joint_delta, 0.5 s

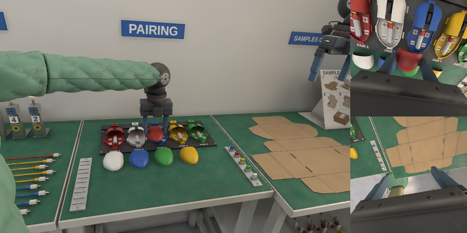R joints -16 126 25 111 124 -83 32, 644 -439 332, 0 0 -100, 0 -100 0, 110. L joints 101 31 -104 95 99 -81 60, 820 69 75, -1 0 -100, -4 -100 0, 60. Torso joints 529. Base. Camera 123 217 494, 85 -27 -45, -26 -96 8

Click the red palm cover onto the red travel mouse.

R500499499499500500499500 L493575493456490488389494 B500500500
